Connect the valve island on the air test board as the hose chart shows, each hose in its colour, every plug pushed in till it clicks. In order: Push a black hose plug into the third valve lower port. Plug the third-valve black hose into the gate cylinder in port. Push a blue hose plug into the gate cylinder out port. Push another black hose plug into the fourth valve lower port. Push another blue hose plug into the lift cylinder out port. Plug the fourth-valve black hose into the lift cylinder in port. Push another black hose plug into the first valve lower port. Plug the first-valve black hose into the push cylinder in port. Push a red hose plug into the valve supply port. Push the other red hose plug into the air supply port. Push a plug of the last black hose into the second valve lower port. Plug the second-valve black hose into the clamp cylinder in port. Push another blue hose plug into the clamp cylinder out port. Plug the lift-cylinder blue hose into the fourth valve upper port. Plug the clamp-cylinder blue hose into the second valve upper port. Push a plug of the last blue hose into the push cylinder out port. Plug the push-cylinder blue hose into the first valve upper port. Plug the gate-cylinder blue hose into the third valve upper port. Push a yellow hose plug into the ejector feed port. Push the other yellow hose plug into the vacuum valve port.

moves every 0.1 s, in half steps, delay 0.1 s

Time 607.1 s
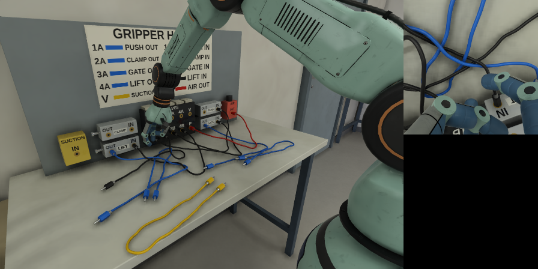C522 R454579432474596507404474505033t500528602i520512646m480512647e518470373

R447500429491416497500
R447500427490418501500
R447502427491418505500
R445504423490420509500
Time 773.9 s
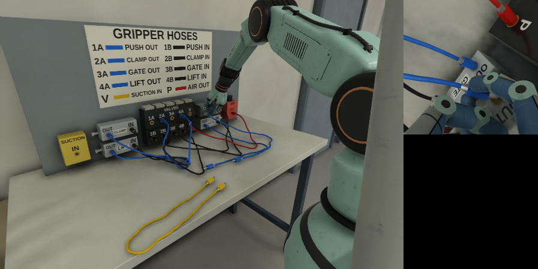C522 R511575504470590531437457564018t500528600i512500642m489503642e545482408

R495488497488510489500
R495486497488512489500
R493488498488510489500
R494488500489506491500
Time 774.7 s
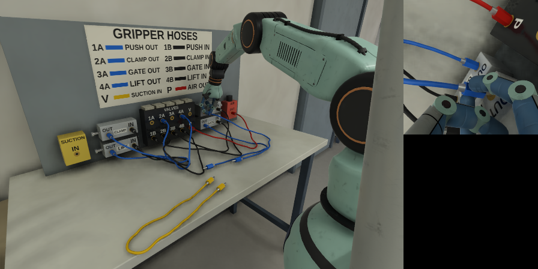C522 R509572504484597521441474576018t500528600i512499642m489502642e541489409

hold
hold
hold
hold
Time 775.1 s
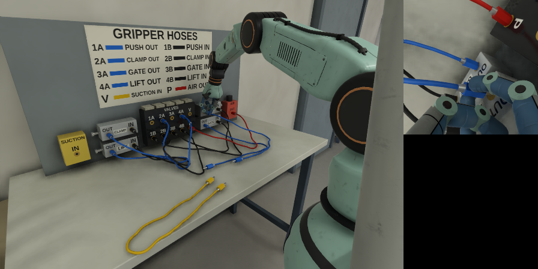C522 R509571503484597521441474576018t500528601i512499642m489502642e541489409

hold
hold
hold
R497502499503500503500
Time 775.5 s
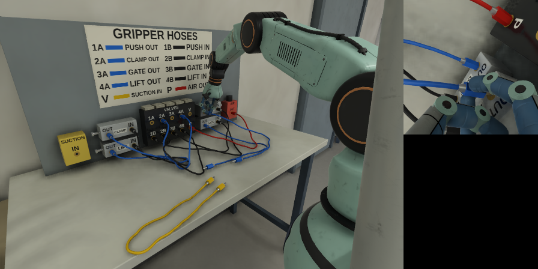C522 R509571504484597521441474576018t500528600i512499642m489502642e541489409

R495502497506498504500
R492498502
R492498507501500502500
R489500510
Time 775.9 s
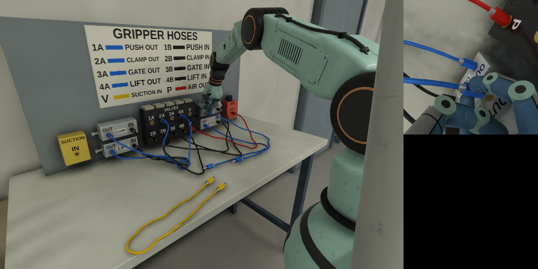C522 R509572504482596523441471575018t500528600i512500641m488501642e541488409

R489498512
R489498512
R489498510
R492498507
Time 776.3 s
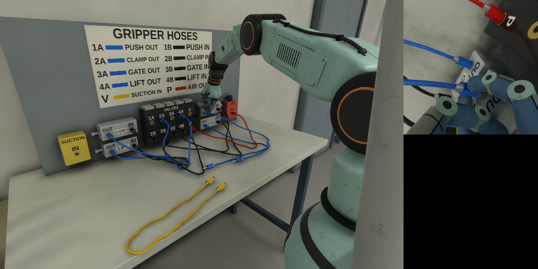C522 R507571505482596523441471575019t500528600i512498641m488499641e540491410

hold
R498500501
R501500497
R501500497
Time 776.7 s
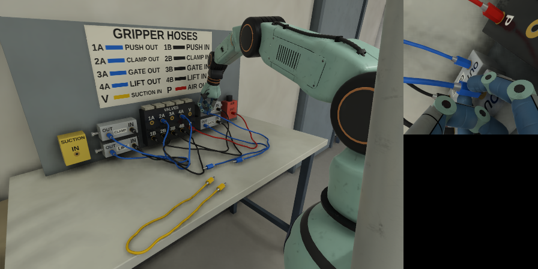C522 R507571506482596523441471575019t500528600i512498641m488499641e540492410

hold
hold
hold
Rt500500498i505503499m495503499
Ri506504499m494504499
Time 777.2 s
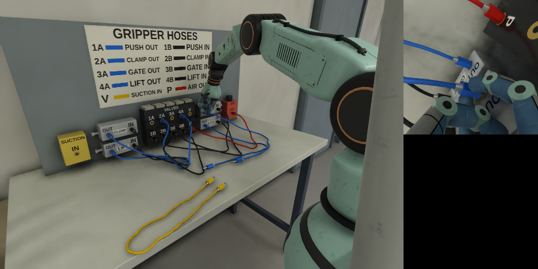C522 R507571505482596523441471575019t500528600i512499641m488500642e540491409

Rt500500499
Ri506505499m494505499
Rt500500501i506508503m494507503
Rt500500502i502506504m498506504
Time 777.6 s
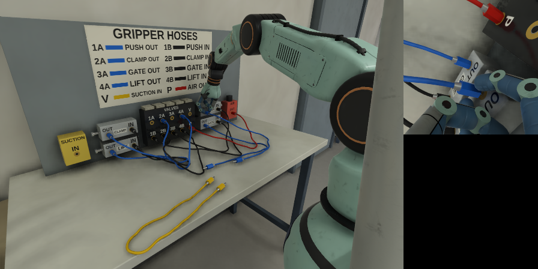C522 R507571505482596523441471575028t500528599i518504640m481505640e540491409

Ri498503503m502503503
R500500500t500500502i499502503m507504502
Rt500501502m508506502
Ri501501502m507508502
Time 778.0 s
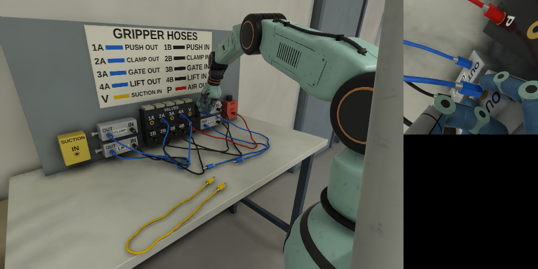C522 R507571505482596523441471575030t500528601i519510644m483508644e540490409

Rm502510503
Rm496511503
R497500499m491511502
R506502492508498506500m493507500
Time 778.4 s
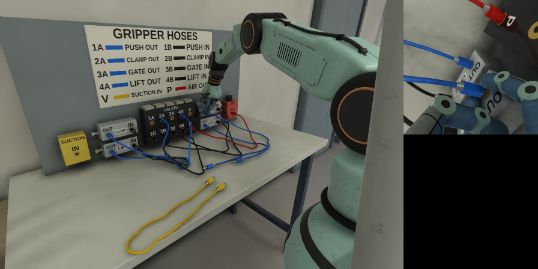C522 R507571505482596523441471576031t500529602i520511646m484511647e541490409

R518504484514496512500m493504499
R525506475518496515500m492501498
R525506475515498514500m499496499
R514502485509498508500i500501501m502496501
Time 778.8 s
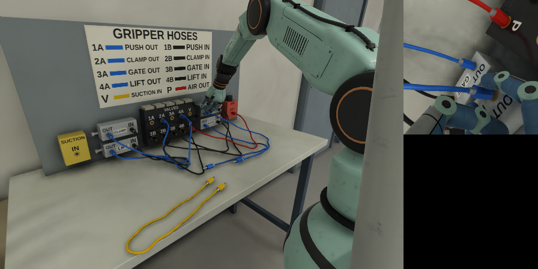C522 R511572501473590533443457571037t500529602i520511646m476515645e544478405

R505502496m504497501
R501502502500500500500m503498501
R500500500m502499500
Ri493496500m507497501
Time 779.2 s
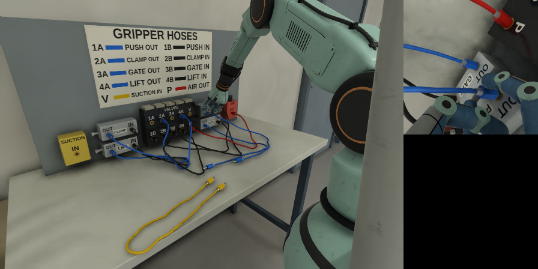C522 R512573500471589535444454569035t500529602i520511647m479512647e545475404

Ri494497501
Ri494497501m506497501
Ri492496499m508496499
Ri491495498m508495498
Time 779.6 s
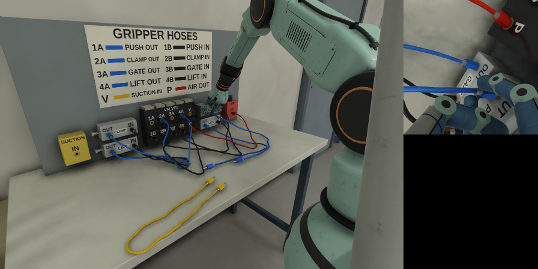C522 R512572500471589535444455569026t500529602i514508648m485509648e545474403

Ri492495498m508495498
Ri491495497m507496498
Ri489494496m510495497
Ri488494494m511495495
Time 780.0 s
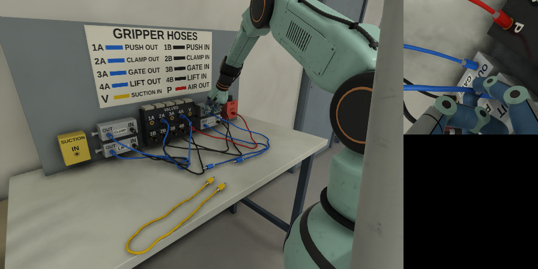C522 R512572500471589535444455569018t500529602i510505648m490505648e545474403

Ri486494492m513495493
Rt500499498i485495492m515495492
Ri484496492m516496492
Rt500499498i484497492m516497492
hold
R496500501
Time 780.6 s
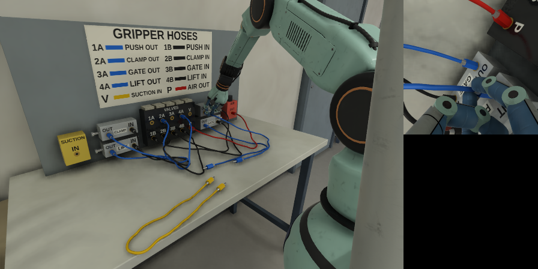C522 R512572500471589535444454569016t500528600i510504648m491504648e545474403

R493498504
R490496508
R487494511
R485494513
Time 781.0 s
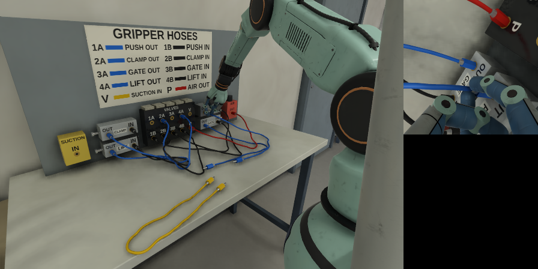C522 R511572501471589535444455569015t500528600i509500647m491500647e545475404

R485494518t500501501i495505498m505505498
R485496520t500500499i492509497m508509498
R487498519i492509497m507509498
R487500517i492509499m507509500
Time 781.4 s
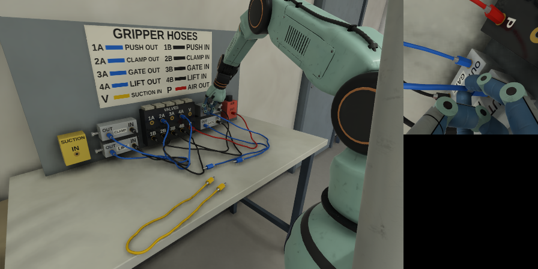C522 R509571503472590534444455569017t500528600i510495644m491496644e544478405

R484502516i492508500m506510501
R483502512i493509502m504511503
R484502509
R488498508
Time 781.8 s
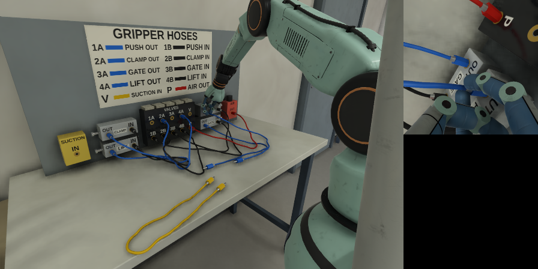C522 R508571504471589534444455569018t500528599i510494644m490494644e543479405

R489496510
Rt500501503i496511501m505510501
Rt500501502i497511501m504511501
Rt500500499i498512501m503511502
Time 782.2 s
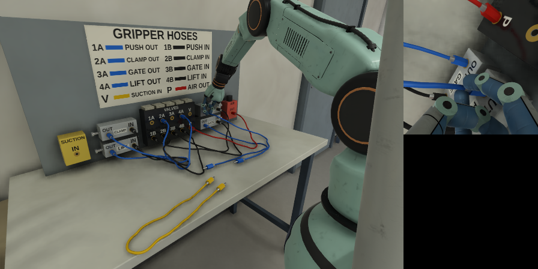C522 R508571504472590534444455570019t500528601i510493644m490493644e543479405

Ri498512502
R492498507i499512503m502512503
R499500498i499513504m501512504
R510504491
R512506486
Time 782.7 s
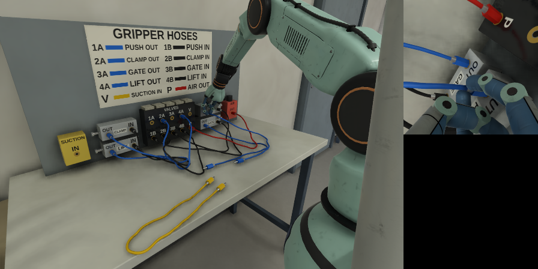C522 R509571503471589535444455569017t500528599i510498646m489497646e544478405

R511508484t500500502i491506499m509508498
R507506489i487503495m513505494
Rt500500503i484498493m516503493
Rt500500501i486494492m517499492
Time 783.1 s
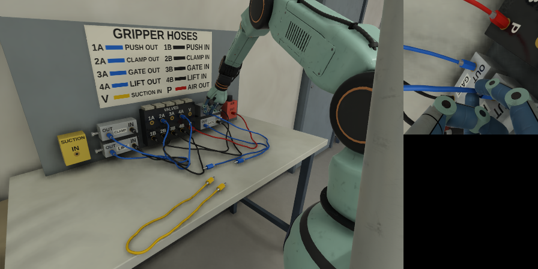C522 R511572500471589535444454569020t500528601i509510648m490508648e545475404

R502500499t500500498i486493492m517498492
Ri498503498m502507498
Ri504507499m497510499
Ri504507499
Ri506505499m495506499
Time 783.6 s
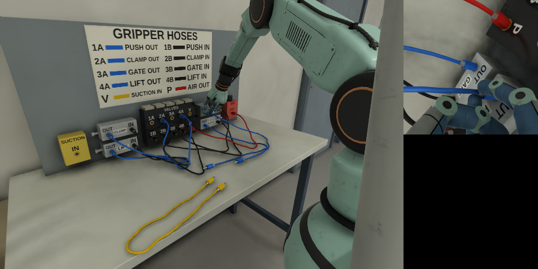C522 R511572500471589535444455569026t500528599i511514647m488514647e545475403

Rt500500501i509504501m490503501
Ri505499502m492498502
Rt500500502i503496501m496495501
Rt500500502i501495499m500495499
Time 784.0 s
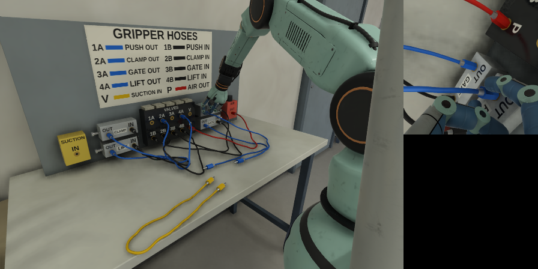C522 R511572500471589535444455569037t500528600i519517648m480517648e545475403

hold
Rt500500501i501498499m501498499
hold
hold
R515484474499496498500
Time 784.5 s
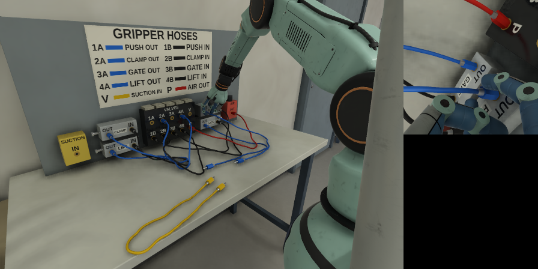C522 R511572500471589535444455569033t500528602i519512647m481512647e545475403

R533470445498486494500
R547462419499468485500
R551468404499450479500
R549476393499434477500
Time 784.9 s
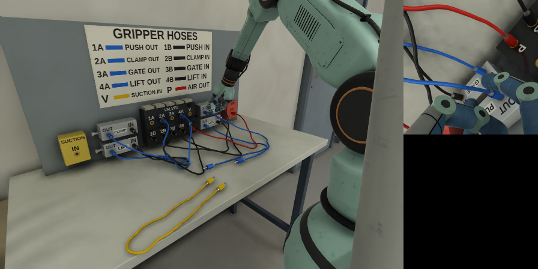C522 R519566487472591531430459558033t500528602i520512647m481512647e548464397

R550488389498424475500
R549496385499418477500
R546500384498414480500
R545506386495416485500
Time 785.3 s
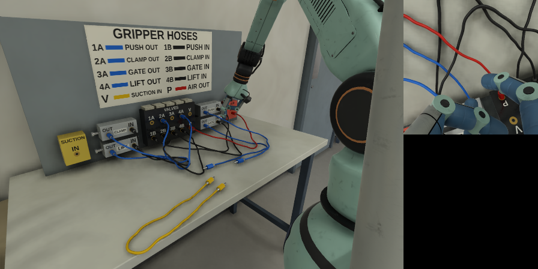C522 R529564461475596516404474509033t500528602i520512647m481512647e552451386

R544516391492420488500
R538542403487428494500
R533566420482440497500
R522574446485460499500
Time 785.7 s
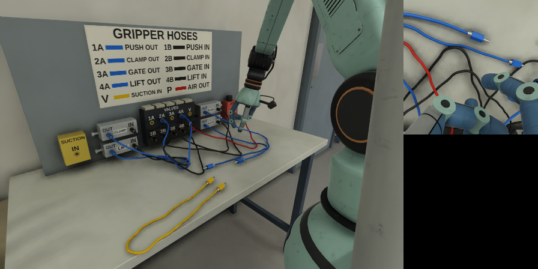C522 R537570438478597497413479456033t500528602i520512647m481512647e554446380

R514568466489478499500
R506542481
R502514493497498499500
R500500500
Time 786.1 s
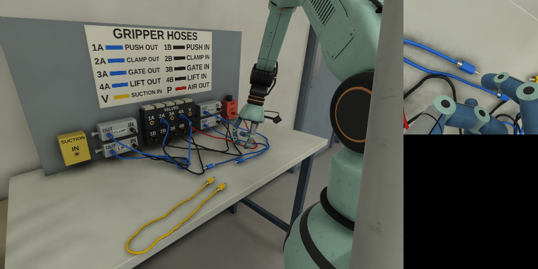C522 R540582432480597487420476446033t500528602i520512647m481512647e554452387

hold
R501506502
R499528504500504500500
R498552507499506498500
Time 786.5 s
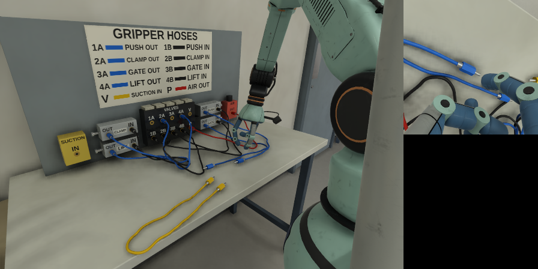C522 R540583432480597487419476446033t500528602i520512647m481512647e554452388

R498562507501506497500
R500558506502506499500
R501546502
R500532500
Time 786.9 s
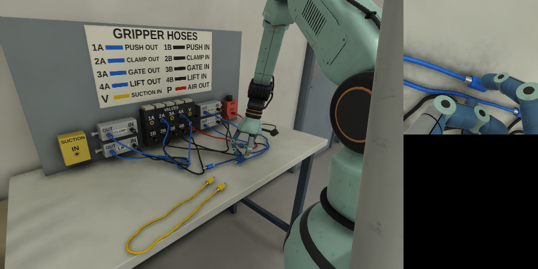C522 R540596433480597487417477449033t500528602i520512647m481512647e553460395

R500518500
hold
hold
Rm499499500
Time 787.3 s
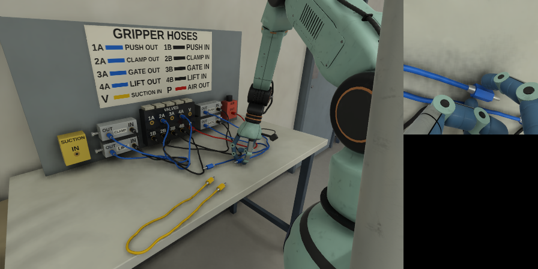C522 R540599433480597488417477449033t500528602i520512647m481512647e553463397

Ri493495500m506496501
Ri487492493m513492493
Ri487492493m513492493
Ri487493492m510494494
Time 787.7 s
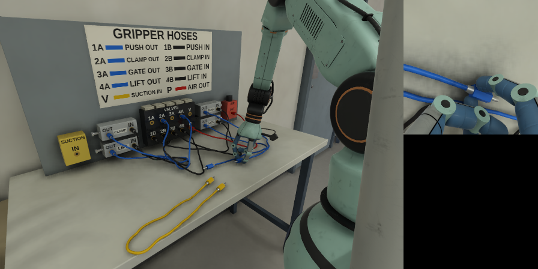C522 R540599433480597488417477449023t500528602i513506645m486507645e553463397

Ri486496492
Ri485498492
Ri487499493m510498496
Rt500500498i488500494
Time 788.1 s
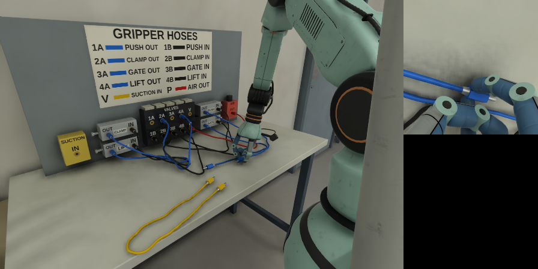C522 R540599433480597488417477449021t500528602i511503642m485504644e553463397

Rt500500497i489500495
hold
hold
hold
R500494500t500500502
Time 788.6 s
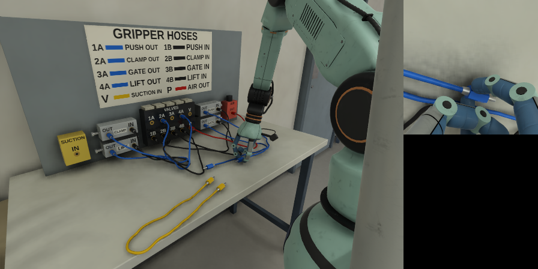C522 R540599433480597488417477449021t500528599i511503642m485504645e553463397

R500486500t500500503
R500476500
R500472500
R500480500
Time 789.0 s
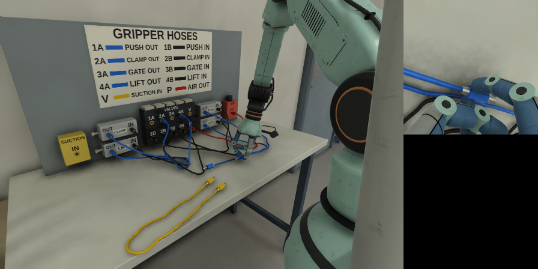C522 R540595433480597488417477449021t500528602i511503642m485504645e553461396

Rt500500499
hold
hold
Ri485496493m518494491
Rm518494490
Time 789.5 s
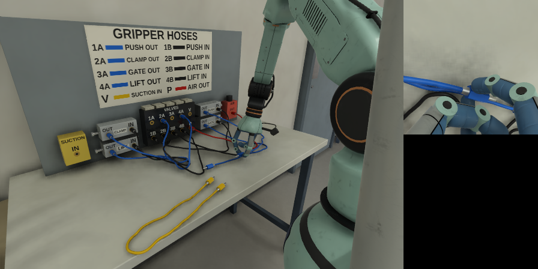C522 R540594433480597488417477449021t500528601i511503642m485504645e553459394

hold
Rt500500501m517496491
Ri484499493
hold
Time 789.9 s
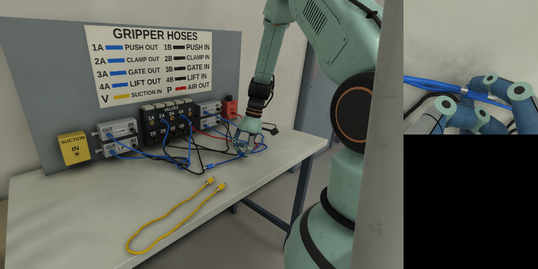C522 R540594433480597488417477449020t500528601i512501643m486502644e553459394

hold
hold
hold
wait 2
R492478496492510513500
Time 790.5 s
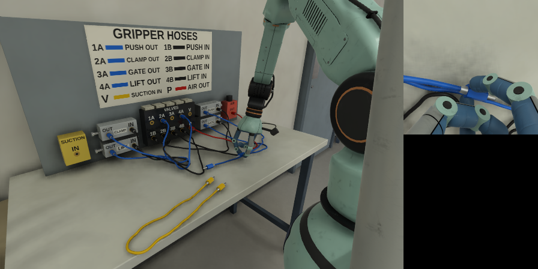C522 R540594433480597488417477449020t500528602i512501643m486502644e553459394

R481452494485522526500
R463430497488528523500
R448418502492532515500
R430414506495534510500
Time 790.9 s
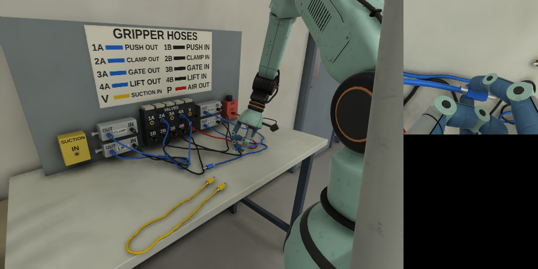C522 R535584433466593485415463463020t500528602i512501643m486502644e556455391

R421420509497534509500
R408432509499532509500
R400448510500530506500
R392460510499528504500
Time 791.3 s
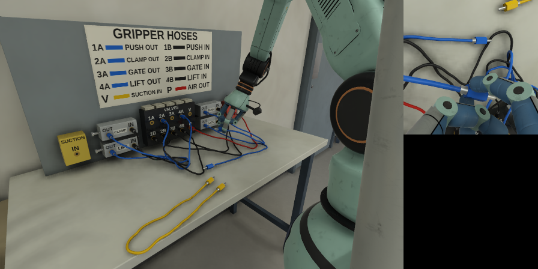C522 R517567435457590493411457486020t500528602i512501643m486502644e552447381

R387470509499528504500
R385484510499532504500
R386494512501536504500
R386510512501540502500
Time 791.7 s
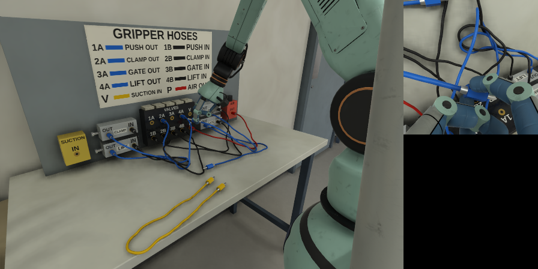C522 R493560438454589503411454507020t500528602i512501643m486502644e543446376

R389524515500542500500
R408532520504542499500
R429532521510542497500
R451524518511536494500
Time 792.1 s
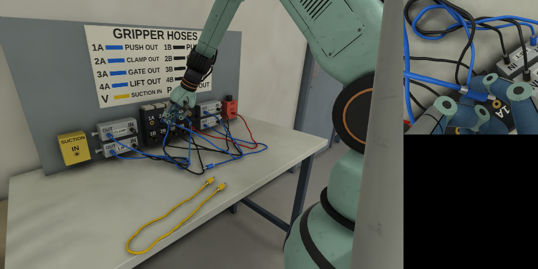C522 R470564442458589517417454533020t500528602i512501643m486502644e532451376

R465518514509528495500
R475516513507524496500
R479516513507522496500
R480514511507520496500
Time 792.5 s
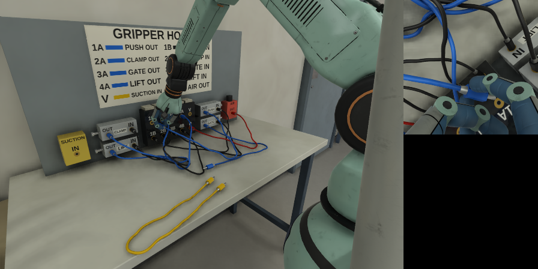C522 R461569446467589531425455549020t500528602i512501643m486502644e524456376

R478514511507522496500
R476516516508524493500
R476516516508522493500
R485510511505514496500
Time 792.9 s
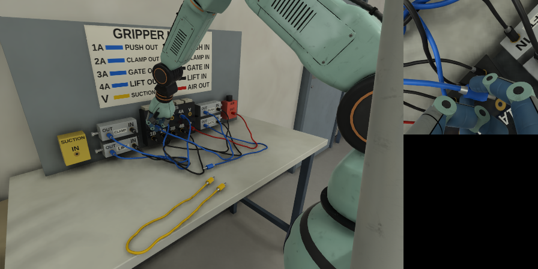C522 R456572449476588540432455558020t500528602i512500643m486502644e518460376

R495502504502506499500
hold
hold
hold
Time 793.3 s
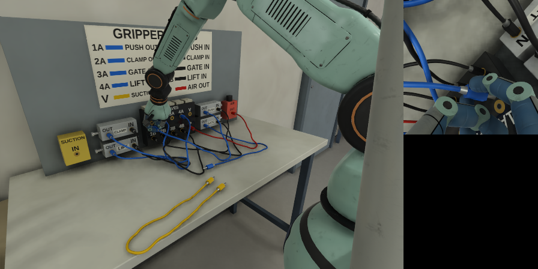C522 R455573450480588543435455561020t500528602i512500643m486502644e515463377

hold
R499496511
R497492522
R496494527
R497496524
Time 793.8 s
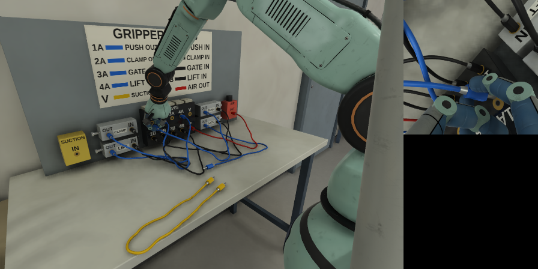C522 R454573452480588543435455561020t500528602i512500643m486502644e515463377

R499498515
hold
hold
hold
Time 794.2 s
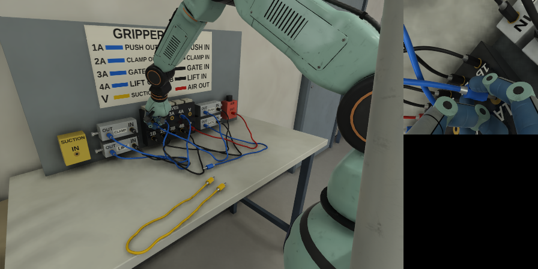C522 R454572456480588543435455561020t500528602i512500643m486502644e515465379

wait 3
R501502502
R499504504
R498504507
R498502507
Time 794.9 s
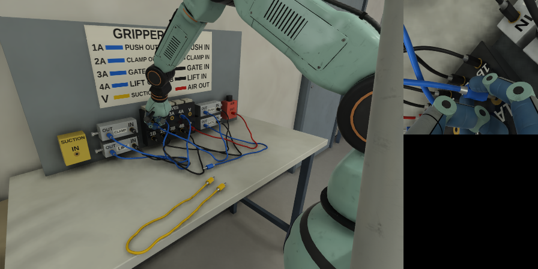C522 R454572456480588543435455561020t500528602i512500643m486502644e515465379

R500500506
R499500504
R499502504
R499502504
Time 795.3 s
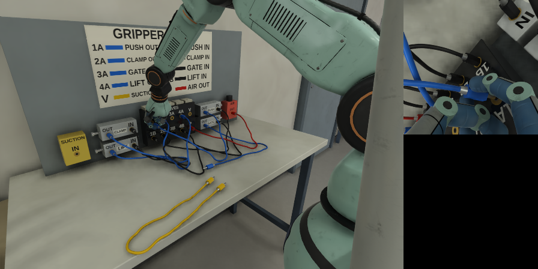C522 R454573458480588543435455561020t500528602i512500643m486502644e515466380

R499502504
R500500500
hold
hold
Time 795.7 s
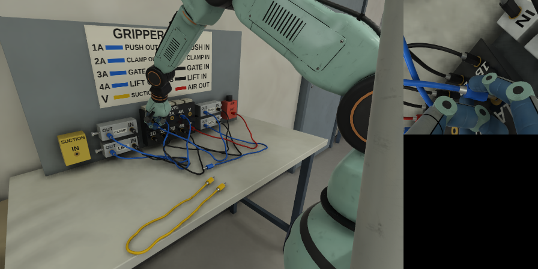C522 R454573458480588543435455561020t500528602i512500643m487502644e515467380

hold
hold
hold
R496496499492506496500
R494490500485512494500
